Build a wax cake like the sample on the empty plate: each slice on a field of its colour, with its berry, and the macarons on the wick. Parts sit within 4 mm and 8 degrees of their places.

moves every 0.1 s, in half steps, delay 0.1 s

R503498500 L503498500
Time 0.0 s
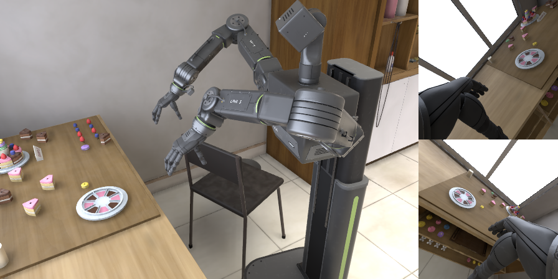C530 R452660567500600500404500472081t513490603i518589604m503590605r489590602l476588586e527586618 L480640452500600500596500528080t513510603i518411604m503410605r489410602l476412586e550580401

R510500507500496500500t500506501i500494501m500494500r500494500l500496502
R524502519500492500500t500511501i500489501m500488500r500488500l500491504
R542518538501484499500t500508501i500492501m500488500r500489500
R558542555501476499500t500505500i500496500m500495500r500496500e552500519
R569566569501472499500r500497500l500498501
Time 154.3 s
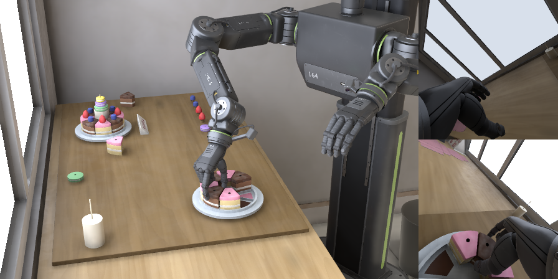C525 R504687568512599488433500426035t512507604i513572605m505537556r491534549l481535545e498613658 L566634519474593474566537566060t513497605i517424605m504425605r490424602l477423591e667615552

Rm500500505l501498504
R501488503r500500502l501499503
R501470503m500500502
R492454518498504499500t500498500i500502500r500500502
R481446547497510501500m500500501r500500502l500500501
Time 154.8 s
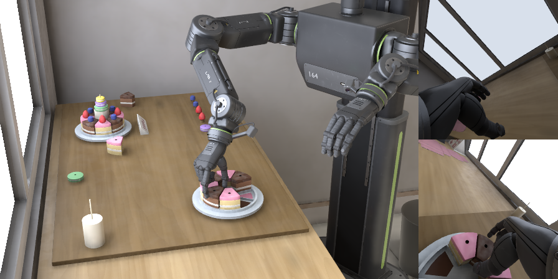C525 R504683568512599488432499426036t512506604i513573605m505536562r492534553l482533549e497611659 L566634519474593474566537566060t513497605i517424605m504425605r490424602l477423591e667615552

R466456582496518500500l500500501e466468570
R455472607492524498500e459476596
R448490624491528495500r500500501e457490616
R446500632488530493500e462506623
R446504632486530492500e469514636
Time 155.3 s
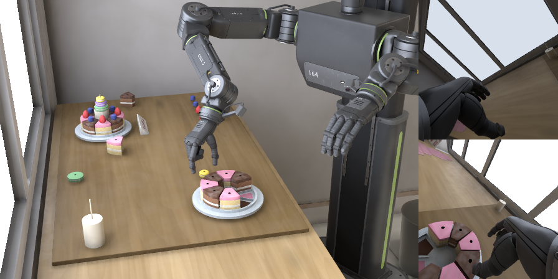C525 R495677586511598481422497437039t512504604i513575605m505536562r492533555l482533550e490606675 L566634519474593474566537566060t513497605i517424605m504425605r490424602l477423591e668614552

R445504634482530492500e479520642
R445504634482528492500
R447504635479528493500
R447504635479528493500
R448504633480530496500
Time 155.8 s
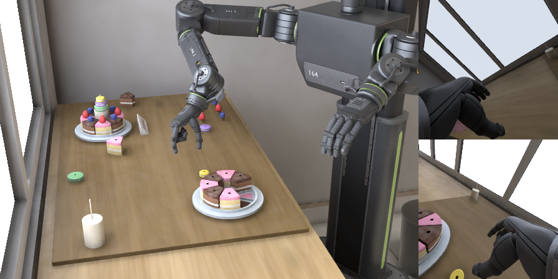C525 R482678617510592463409494458039t512504604i513575605m505536562r492533555l482533550e487612713 L565634519474593474566537566060t513497605i517424605m504425605r490424602l477423591e668614552

R446504632481530497500e544524640
R447504630483530498500e553520632
R447504630485528499500e562520623
R449504630488528500500e570520614
R449502630492530502500
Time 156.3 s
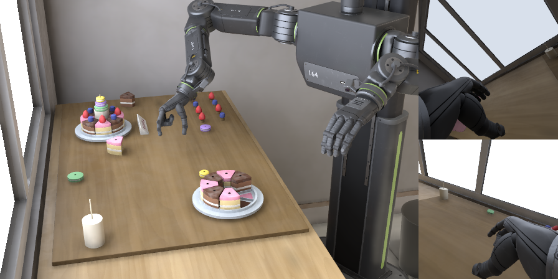C525 R471678642504587451403491478039t512504604i513575605m505536562r492533555l482533550e496617737 L565634519474593474566537566060t513497605i517424605m504425605r490424602l477423591e667614552

R449502630497530505500
R449502627502530505500
R449502627506530506500
R449502627510532503500
R447500626514532503500e557512542
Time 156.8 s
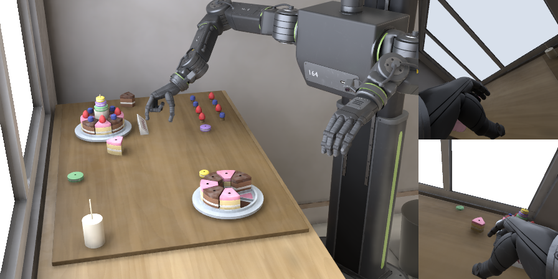C525 R458679672489587452401488502039t512504604i513575605m505536562r492533555l482533550e515620759 L565634519474593474566537566060t513497605i517424605m504425605r490424602l477423591e667614552

R448500624517534502500
R448500624520534502500
R449500622522534501500
R448500624523534499500
R448500624523534499500
